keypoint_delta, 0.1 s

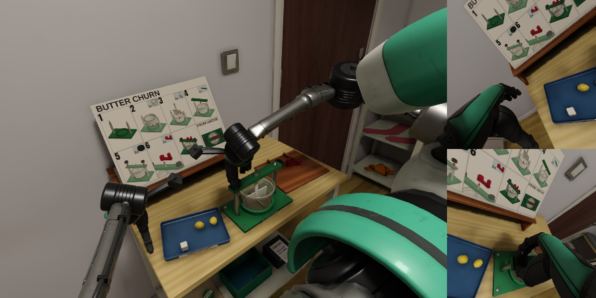R -6 455 553, -1 100 0, -6 0 100, 22, tips 12 34 123, 25 67 125, 6 73 125, -10 42 56, -22 41 51. L -242 477 412, 0 100 0, 60 0 -80, 96, tips 15 12 123, 21 -106 124, 4 -106 125, -13 -107 122, -28 -104 102. Base. Camera 601, -4 52 85, 100 8 0

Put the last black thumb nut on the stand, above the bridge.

R503499501501501515503501485t511537480i496485495m499477492r500500500l500500500 L502499500499500500499500500 B500500500
